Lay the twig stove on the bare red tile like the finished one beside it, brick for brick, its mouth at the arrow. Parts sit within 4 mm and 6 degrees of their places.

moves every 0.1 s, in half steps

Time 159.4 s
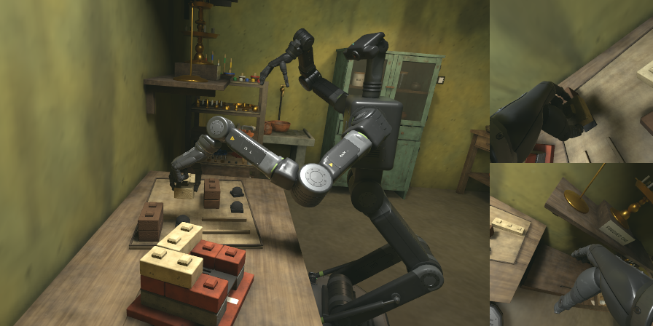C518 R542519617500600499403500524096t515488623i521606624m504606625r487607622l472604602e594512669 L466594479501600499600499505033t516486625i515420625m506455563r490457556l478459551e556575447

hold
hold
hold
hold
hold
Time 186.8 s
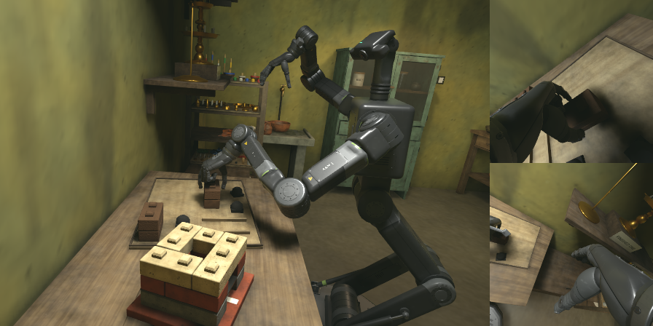C518 R541518596500600500403500523096t515488623i521606624m504606625r487607622l472604602e592511651 L484609520500600500599500512046t515495625i515412626m506456574r490459566l479461560e547589460

hold
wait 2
L502498500t500498500i500502500
L502500500t500493500i500508500
Lt500489500i500511500
Lt501500500i500501500
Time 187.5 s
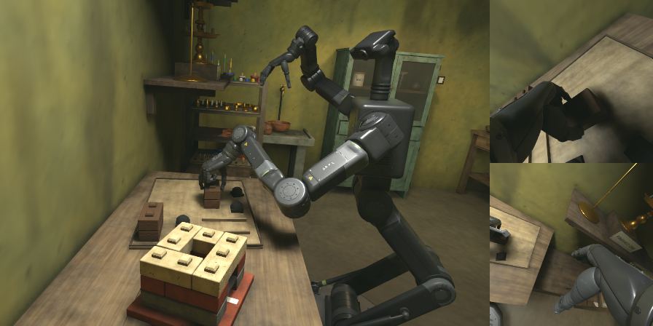C518 R541518596500600500403500523096t515488623i521606624m504606625r487607622l472604602e592511651 L484610520500600500599500512036t515489625i515419626m506456574r490459566l479461560e547589460

Lt501489499i501511499m500500499r500500498l500500499
Lt502471495i503528494m500500497r500500497l500500497
L500496498t504455486i506543485r500500497l501500497
L500492498t504455485i506543484m500500497r500500497l501499497
L501480496t504455485i508544484m500500497r500500497l501499497
L499468494500500502500t503460488i507539487m500500497r500500497
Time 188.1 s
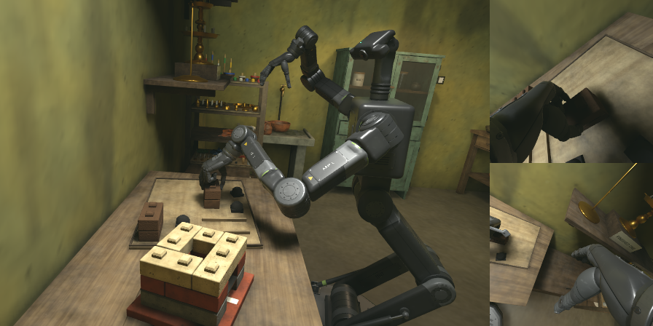C518 R540518596500600500403500523096t515488623i521606624m504606625r487607622l472604602e592511651 L484609520501600500599499512032t516485625i513421625m506456570r490460562l479460555e547589460

L495452478t502467491i506534491m500500497r500500497l500500498
L491442461t501475495i501526495m500500497r500499497l500500498
L483436434500496500500t503481497i497521496m500500497l500500498
L478440412500494500500t503484498i499517497m500500497r500499497l500499498
L477448398500492500500t502488498i500514498m500500497
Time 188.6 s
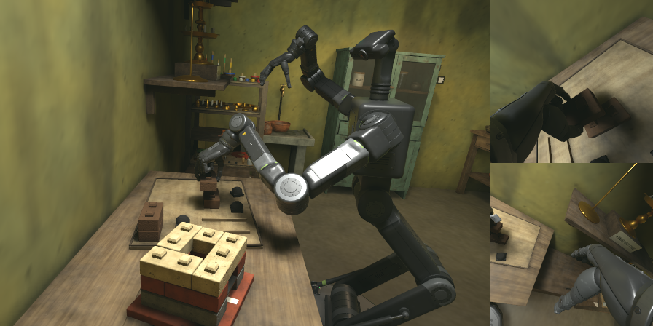C518 R541518596500600500403500523096t515488623i521606624m504606625r487607622l472604602e592511651 L480596508500600500599500514034t515487625i515420626m507456565r490459558l479460552e546583453

L478454392500492500500m500499498r500499498l500499499
L481460389500490500500t501481497i502519497
L484464387500488500500t502472494i504527494r499499500l500499500e519472437
L487468384500484500500t502468493i504531492e523472438
L491468383500482502500r500499500e524474442
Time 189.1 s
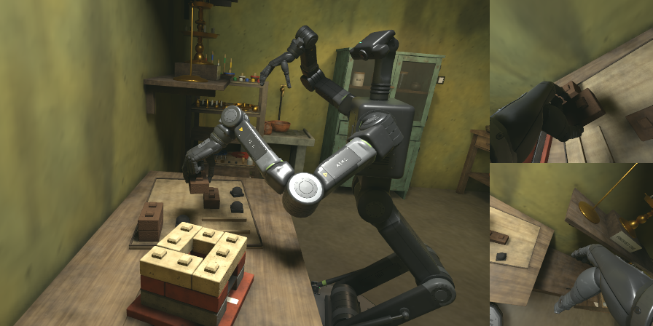C518 R540518595500600500403500523096t515488623i521606624m504606625r487607622l472604602e592511651 L475588479500600500597500523034t516486624i515421625m507455563r490458556l478458551e550576438

L495472384500480502500e527476449
L499474385498478500500t502470493i504529493e528476451
L501476383498474500500t501472494i503527494
L505478384498472500500t501475495i503525495
L509478385500470500500t501476496i502524495
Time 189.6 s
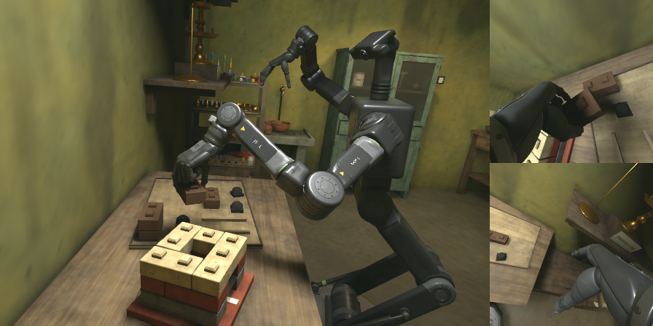C518 R540518595500600500403500523096t515488623i521606624m504606625r487607622l472604602e592511651 L474582450500600500590500543034t516486624i515421625m507455563r490457556l478458551e557571425

L513480384500470500500t501477496i503523496
L518482383500466502500i502522496
L521484384498464501500t501478496
L525484385498462500500t501477496i502523495
L527486387498462500500t501476496i502524495
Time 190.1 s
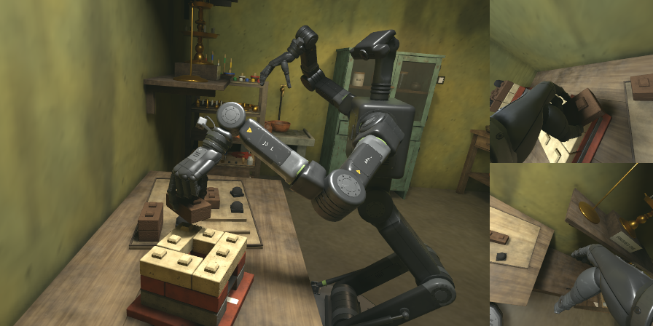C518 R541518595500600500403500523096t515488623i521606624m504606625r487607622l472604602e592511651 L478579420500600500574500567034t516487624i515421625m507455563r490457556l478458551e565566416

L528488390500460500500e527476473
L531490394500460500500t501474495i503525495e524476477
L534492401498460500500e519480482
L534496409498460500500e516484485
L531498423498466500500e513488489
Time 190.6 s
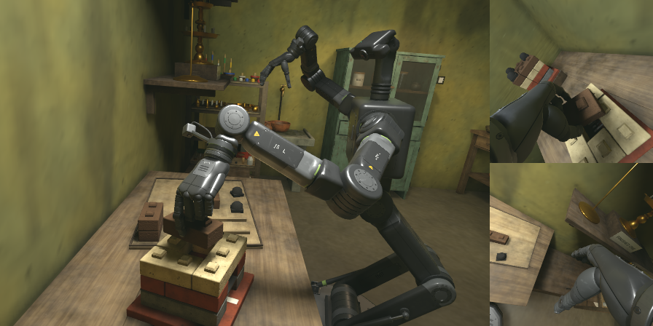C518 R540518595500600500403500523096t515488623i521606624m504606625r487607622l472604602e592512651 L485579393500600500546500589034t515487624i516421626m507455563r490457556l478458551e570561411

L527500439498472501500
L520502460498480501500t502474495i502526494
L514506475500488500500
L507502489500494500500
hold
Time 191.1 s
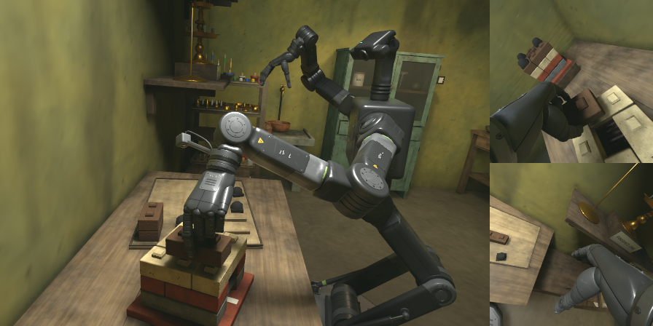C518 R541518595500600500403500523096t515488623i521606624m504606625r487607622l472604602e592512651 L490581382500600500532500595034t515487624i515421625m507455563r490457556l478458551e572559410

hold
Lt502475495i503525495
hold
hold
hold
L503492505
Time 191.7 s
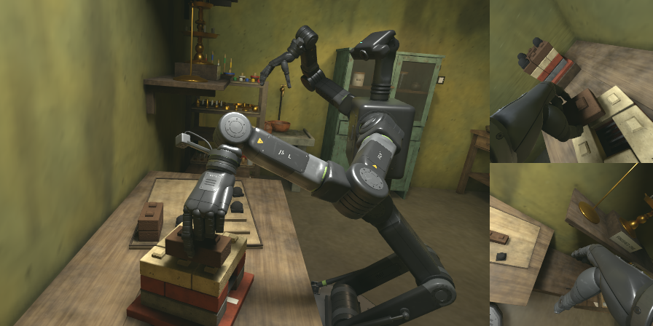C518 R540518595500600500403500523096t515488623i521606624m504606625r487607622l472604602e592512651 L489581383500600499531501595034t515487624i515421625m507455563r490457556l478458551e572560410

hold
hold
L503494503
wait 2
L504508501502500500500
L504520499
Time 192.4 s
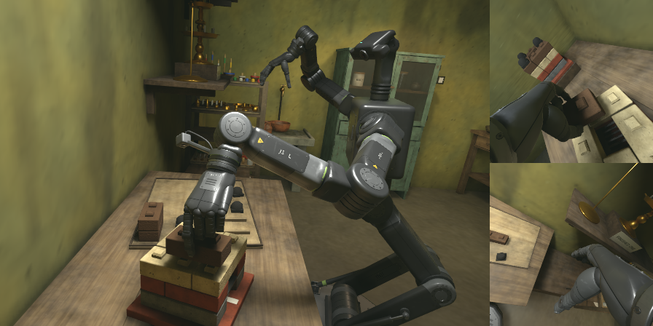C518 R540518595500600500403500523096t515488623i521606624m504606625r487607622l472604602e592512651 L490581383500600500531500595034t515487624i515421625m507455563r490457556l478458551e572560410

L504524499
L502520500
L501514502
L503508503
L503504503
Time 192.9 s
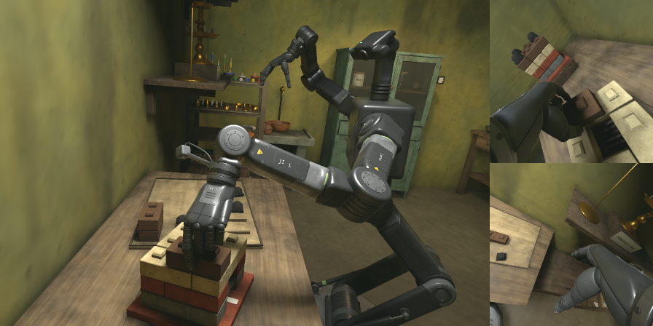C518 R540518595500600500403500523096t515488623i521606624m504606625r487607622l472604602e592512651 L490588383500600500531500595034t515487624i515421625m507455563r490457556l478458551e574561409

L502500500
L502498500
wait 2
Lt501487498i501513498
Lt500501500i500501500
Li500499500
L501492502t500501500i500499500
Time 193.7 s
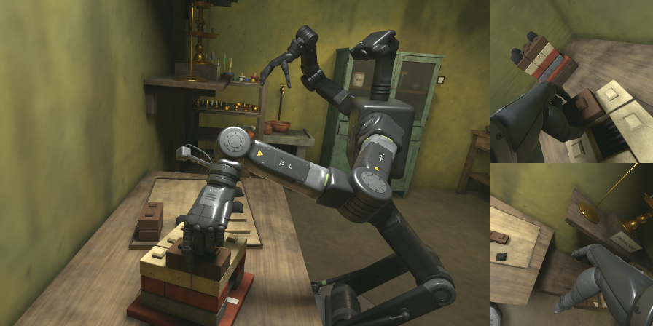C518 R541518595500600500403500523096t515488623i521606624m504606625r487607622l472604602e592512651 L490588383500600500531500595037t515489624i515419625m507455563r490457556l478458551e574562409

L501484502t500501500i500498500
L501474504t500502500i500498500
L498458510500504502500t500507500i500492500m500501504r500501502l501502502
L491444520500508500500t500506500i500494500m500501507r500503504l500501503
L480436540500516500500t500503500m500501507r500502506l500502506
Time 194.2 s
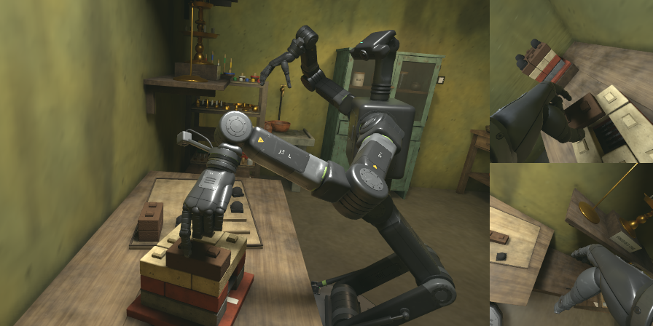C518 R541518595500600500403500523096t515488623i521606624m504606625r487607622l472604602e592512651 L488579385500600500535500594046t515495624i515412626m507456568r490459559l478460554e572560410

L469442561500524500500m500500506r500501504
L457456578500532500500m500500504l500500503
L450474591500536500500r500500502l501500502
L449492595500538500500
L449502593500538500500m500500501r500500502
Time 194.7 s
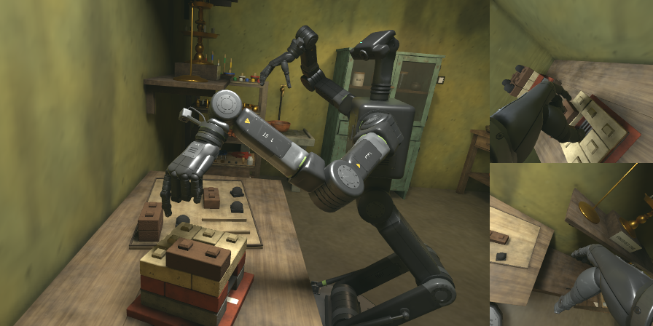C518 R541518595500600500403500523096t515488623i521606624m504606625r487607622l472604602e592512651 L477572406500600500560500580046t515495624i515412626m506457573r490460564l479461559e562561417

L449510593502540500500r500500502l500500501
L449516593501540502500
L451522593500538502500
L451526593500538500500
L451530593500538500500
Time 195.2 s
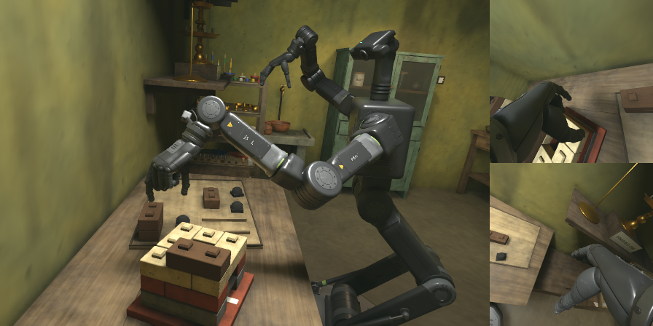C518 R540518595500600500403500523096t515488623i521606624m504606625r487607622l472604602e592512651 L463578429500600500584499555046t515495624i515412626m506457574r490460566l478461560e553565426

L449534593501538502500
L452538591501538502500e472512541
L452540589500536500500e473508543
L455542586500534500500
L458544581500532502500
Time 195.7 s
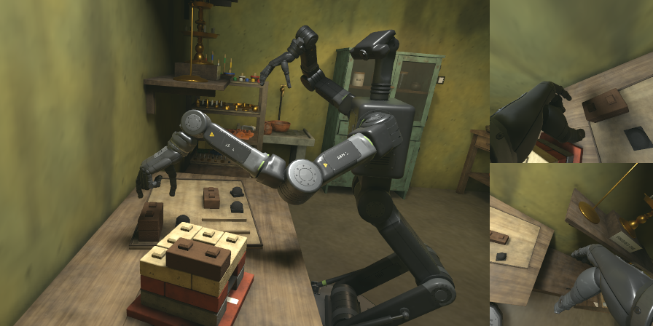C518 R540518595500600500403500523096t515488623i521606624m504606625r487607622l472604602e592511651 L450589452501600501597499525046t515495624i515412626m506457574r490460566l478461560e546568438

L465540568500528502500
L473534553500522502500
L481528535502514500500
L491522520502508500500
L498512510
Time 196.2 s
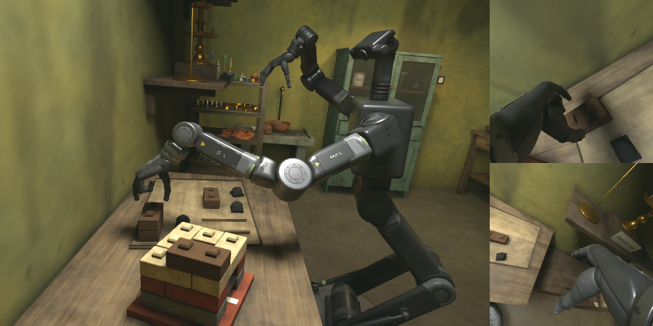C518 R540518595500600500403500523096t515488623i521606624m504606625r487607622l472604602e592511651 L445597462501600501599499511046t515495624i515412626m506457574r490460566l478461560e542570445

L501504502500502502500
hold
hold
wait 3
L502496499
hold
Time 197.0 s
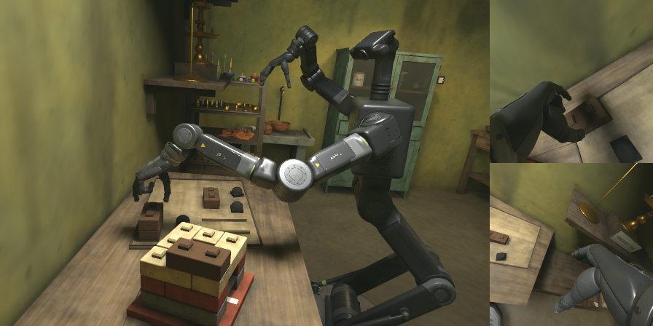C518 R540518595500600500403500523096t515488623i521606624m504606625r487607622l472604602e592511651 L444597462500600501599500510046t515495624i515412626m506457574r490460566l478461560e542570445

hold
hold
L500514498
L500532498498498500500
L500544498
L502542500
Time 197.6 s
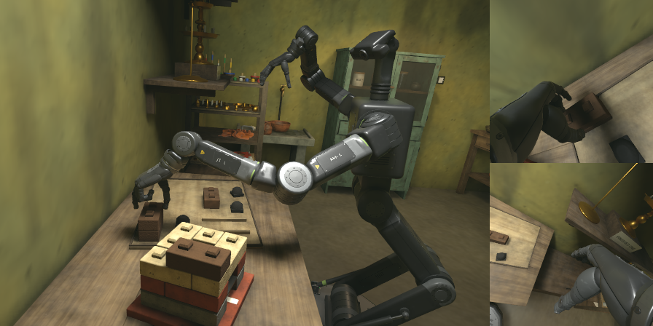C518 R540518595500600500403500523096t515488623i521606624m504606625r487607622l472604602e592511651 L444604461500600500599500511046t515495624i515412626m506457574r490460566l478461560e543572446

L502534500
L502524500
L502512500
hold
L502498500
hold
L502498500
hold
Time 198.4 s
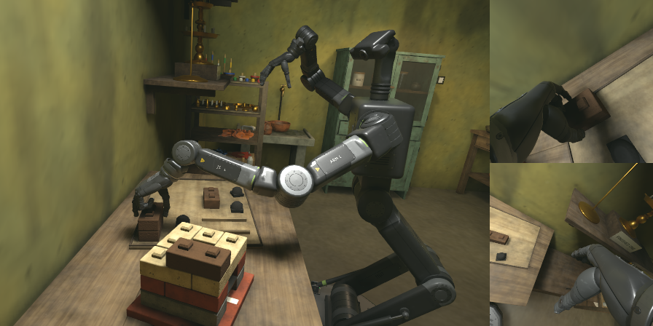C518 R541518595500600500403500523096t515488623i521606624m504606625r487607622l472604602e592511651 L444609461500600500599500511046t515495624i515412626m506457574r490460566l478461560e544575446

hold
Lt500495500i500505500
L501498502t500489500i500511500
L501500502t500494500i500507500
Lt500489499i500511499m500500499r500500499l500500499
Lt502473495i503525495m500500497r500500497l500500497
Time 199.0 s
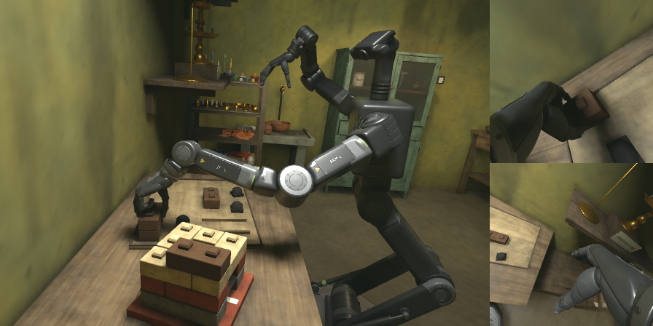C518 R541518595500600500403500523096t515488623i521606624m504606625r487607622l472604602e592511651 L444610461500600500599500511035t515488624i515420625m506457574r490460565l478461559e544575446

L502496500t504457488i505541487l501500497
L502494500t504455485i505543484m500500497r500500497
L502490500t504454484i505545483m500500497r500500497l501499498
L502482500t503457487i503541486m500500497l501499498
L506468499500502500500t503463490i502537489m500500497r500500497l500500498
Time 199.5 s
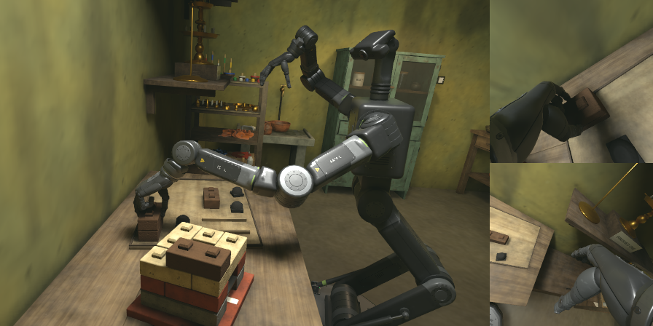C518 R540518595500600500403500523096t515488623i521606624m504606625r487607622l472604602e592511651 L444609461501600500599499511032t515486625i514421625m507456569r490460561l479460555e544575446

L517448496500504502500t502470493i504530493m500500497l500500498
L532436493500508502500t501478496i504521496m500500497r500499497l500500498
L555428484500512500500t500484497i503516498m500500497l500499498
L572426476500518498500t500488499i502512499m500500497r499499498l500499498
L586430467500520498500t499489499i501511499m500499498r499499498
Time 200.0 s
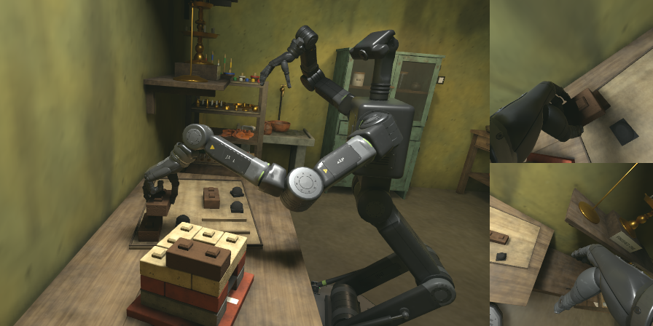C518 R541518595500600500403500523096t515488623i521606624m504606625r487607622l472604602e592511651 L454595458500600499600500503034t515487624i515420625m507456564r490459557l479459552e549573436

L594438461502522500500t500484498i502516498l500499499e561484416
L597444453502522500500t501475495i502524495m500499500r500499500
L595448445500522498500t503467492i504531492r500499500
L591454437500520498500i504532492
L587460430500518498500
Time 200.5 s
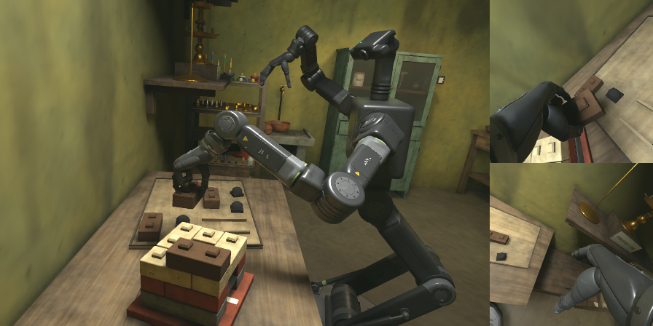C518 R541518595500600500403500523096t515488623i521606624m504606625r487607622l472604602e592511651 L477582445500600500599500485033t515486624i516421626m507455563r490458556l478458551e567567416

L576466432500516498500t502469493i502531492
L565468433500514498500t503471494i502529493
L557472431502512500500t502474495i501526495m500500499e568470463
L555474423500510500500t502476495i502523495e554504480
L553478414500508500500t502479496i502521496e538532495
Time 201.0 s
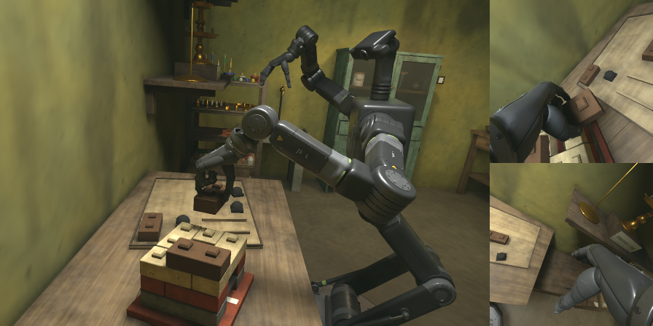C518 R541518595500600500403500523096t515488623i521606624m504606625r487607622l472604602e592512651 L493576427500600500596500473033t515486625i514420625m507455563r490457556l478458551e585559404

L549480405500506500500t502480497i503520497
L543484405500506498500t501479496i502522496
L534492416t501476495i502524495
L526496432t502474495i502526495
L517504455i503527494
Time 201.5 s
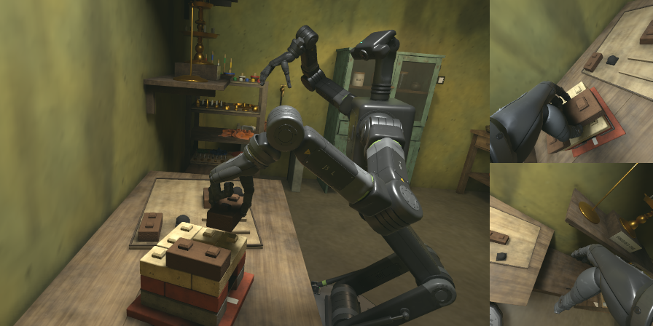C518 R541518595500600500403500523096t515488623i521606624m504606625r487607622l472604602e592512651 L503574406500600501595500469033t515486624i515420625m507455562r490457556l478458551e589566405

L508506475t502473495
L504504491t502474495
Li502526495
hold
hold
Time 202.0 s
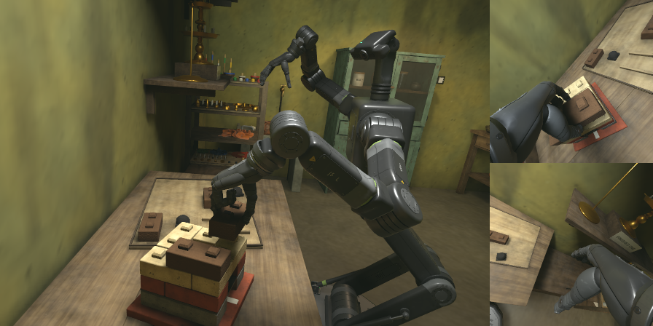C518 R541518595500600500403500523096t515488623i521606624m504606625r487607622l472604602e592512651 L504576402500600500595500469033t515486624i515421625m507455562r490457556l478458551e590567405

hold
Lt502475495i503525495
L500494502
L499494504t501476495i503524495
L499494504500502502500
L501494502
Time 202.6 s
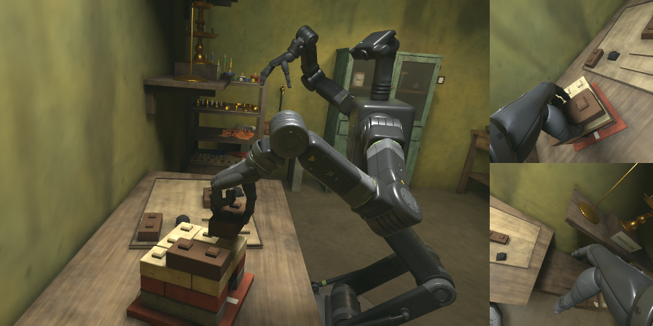C518 R541518595500600500403500523096t515488623i521606624m504606625r487607622l472604602e592512651 L503576402500600500595500469034t515486624i515421626m507455562r490457556l478458551e590567405

L501494502500500500500
hold
L501498502
L500508500504504499500
L499520498509506498500
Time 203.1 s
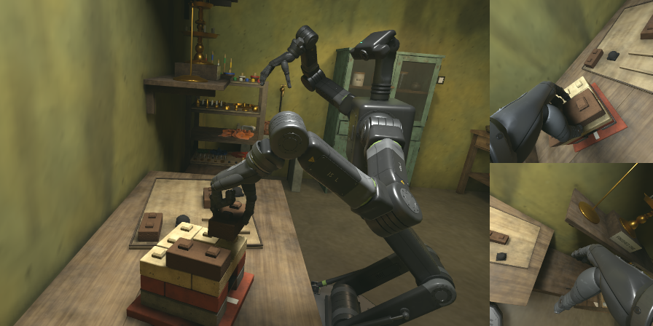C518 R541518595500600500403500523096t515488623i521606624m504606625r487607622l472604602e592512651 L503577402501600501595500468034t515486624i515421625m507455562r490457556l478458551e590567405

L497534495
L499538498
L500534498
L502522500
L502514500
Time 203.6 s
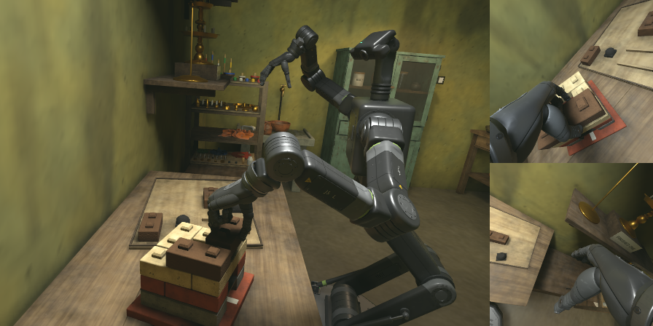C518 R541518595500600500403500523096t515488623i521606624m504606625r487607622l472604602e592512651 L503586401501600504594500466034t515486624i515421625m507455562r490457556l478458551e590572406

L501508502
L501504502
L501502502
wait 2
Lt501484498i501516498
Lt500496500i500504500
Lt500501500i500499500
